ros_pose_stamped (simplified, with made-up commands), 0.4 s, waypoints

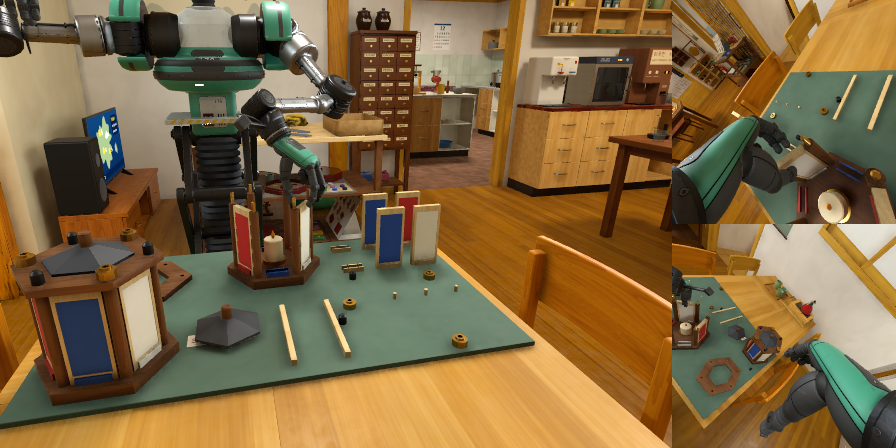R 444 -304 558, 0 1 -100, 94 35 1, 96, tips 15 -12 123, 21 106 124, 4 106 125, -13 107 122, -28 104 102. L 542 187 190, 2 -2 -100, -54 -84 1, 29, tips 16 -27 124, 22 -71 125, 5 -71 124, -10 -40 66, -21 -39 60. Base. Camera 1469 52 468, -92 21 -34, 23 97 0
right_pose: {position: {x: 0.4435, y: -0.3036, z: 0.5579}, orientation: {x: -0.570, y: -0.822, z: -0.006, w: 0.003}}
right_gripper: {position: 0.0960}
right_thumb: {thumb_x: 0.0150, thumb_y: -0.0120, thumb_z: 0.1231}
right_index: {index_x: 0.0211, index_y: 0.1056, index_z: 0.1242}
right_middle: {middle_x: 0.0039, middle_y: 0.1063, middle_z: 0.1253}
right_ring: {ring_x: -0.0125, ring_y: 0.1067, ring_z: 0.1216}
right_little: {little_x: -0.0281, little_y: 0.1044, little_z: 0.1022}
left_pose: {position: {x: 0.5418, y: 0.1866, z: 0.1903}, orientation: {x: 0.959, y: -0.282, z: 0.014, w: 0.008}}
left_gripper: {position: 0.0287}
left_thumb: {thumb_x: 0.0157, thumb_y: -0.0274, thumb_z: 0.1244}
left_index: {index_x: 0.0222, index_y: -0.0715, index_z: 0.1249}
left_middle: {middle_x: 0.0045, middle_y: -0.0707, middle_z: 0.1241}
left_ring: {ring_x: -0.0098, ring_y: -0.0401, ring_z: 0.0661}
left_little: {little_x: -0.0215, little_y: -0.0392, little_z: 0.0596}
base: {forward: 0.0000, left: 0.0000, turn_left: 0.000}

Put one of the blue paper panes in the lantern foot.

right_pose: {position: {x: 0.4435, y: -0.3033, z: 0.5580}, orientation: {x: -0.570, y: -0.822, z: -0.006, w: 0.003}}
left_pose: {position: {x: 0.5443, y: 0.2259, z: 0.2251}, orientation: {x: 0.931, y: -0.366, z: 0.013, w: 0.005}}
left_gripper: {position: 0.0308}
left_thumb: {thumb_x: 0.0152, thumb_y: -0.0246, thumb_z: 0.1243}
left_index: {index_x: 0.0238, index_y: -0.0702, index_z: 0.1249}
left_middle: {middle_x: 0.0058, middle_y: -0.0701, middle_z: 0.1253}
left_ring: {ring_x: -0.0098, ring_y: -0.0401, ring_z: 0.0662}
left_little: {little_x: -0.0213, little_y: -0.0392, little_z: 0.0592}
